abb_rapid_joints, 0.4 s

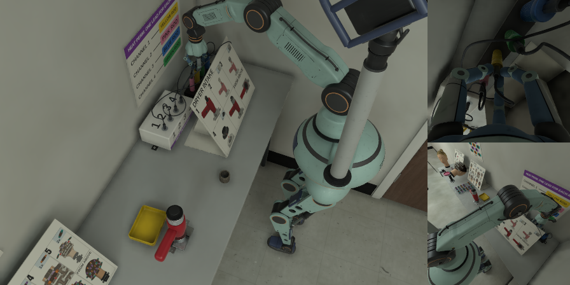R joints 15 55 64 2 58 157, 612 -171 125, -2 1 -100, -99 -11 2, 10, tips 0 -19 146, 7 7 145, -8 6 144. Torso joints 314. Base. Camera 53 960 1276, 23 -54 -81, -92 -39 0
MoveAbsJ [15.5,55.3,63.9,1.8,57.5,157.0], vmax, fine, tool0;
g_MoveTo 10.1;
Set_thumb [0.0,-19.1,145.7];
Set_index [7.2,7.2,144.8];
Set_middle [-8.0,5.8,144.0];
Set_torso [313.7];
Set_base [0.0,0.0,0.0];

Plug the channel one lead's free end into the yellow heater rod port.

MoveAbsJ [15.3,54.3,62.9,1.8,59.6,157.2], vmax, fine, tool0;
g_MoveTo 37.6;
Set_thumb [0.0,-26.2,146.9];
Set_index [23.3,14.2,145.8];
Set_middle [-22.5,13.5,146.6];
